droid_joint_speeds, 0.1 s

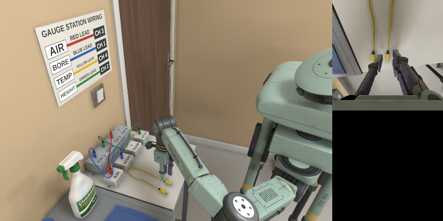R joints 14 106 76 103 -110 -100 144, 399 -431 56, 0 2 -100, -100 -9 -1, 26. Torso joints 606. Base. Camera 932 -78 780, -70 -46 -54, -55 83 0

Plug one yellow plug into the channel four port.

[0.00, -0.12, 0.10, 0.11, 0.14, 0.06, 0.00, 0.79, 0.002, 0.000, 0.000, 0.00]
